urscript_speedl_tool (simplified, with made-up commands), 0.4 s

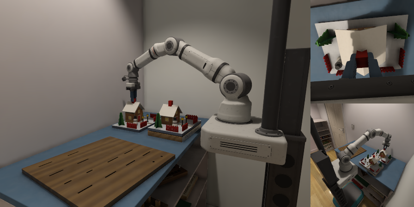R -154 212 1362, 0 100 0, 49 0 87, 21. Base. Camera 387, 0 17 98, 100 0 0

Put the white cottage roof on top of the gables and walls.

speedl(in_tool([-0.001, 0.002, 0.017, 0.00, 0.00, 0.00]), a=5)
rq_move(255)
set_base([0.000, 0.000, 0.000])
